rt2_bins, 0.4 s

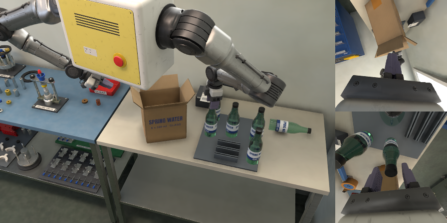R 399 -174 1079, -2 3 -100, -78 -62 0, 50. L 187 258 1169, 41 -70 -58, 89 16 44, 0. Base. Camera -701 -592 2039, 64 39 -66, 50 -87 -3

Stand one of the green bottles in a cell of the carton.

0 128 128 121 128 128 129 119 128 128 128 128 128 128 255 128 128 128
